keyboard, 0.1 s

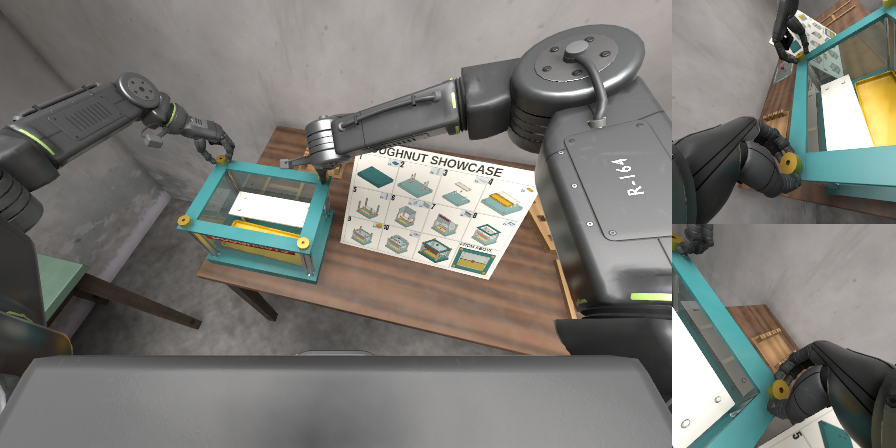R -32 461 423, 0 100 0, -8 0 100, 22, tips 12 20 105, 20 55 105, 5 55 104, -9 36 47, -18 35 43. L -295 461 479, -1 100 -1, -93 -2 -37, 22, tips 13 -21 105, 21 -56 106, 5 -54 105, -8 -35 47, -18 -35 42. Base. Head 0 58. Camera 669, 0 85 52, 100 0 0

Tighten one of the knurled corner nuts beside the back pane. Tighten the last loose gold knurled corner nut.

R> q9 z10 thumb 0 -2 0 index 0 3 0 middle 0 4 0 ring 0 0 2 little 0 -1 2 L> s1 q10 z11 thumb 0 3 0 index 0 -4 0 middle 0 -5 0 ring 0 1 2 little 0 1 2
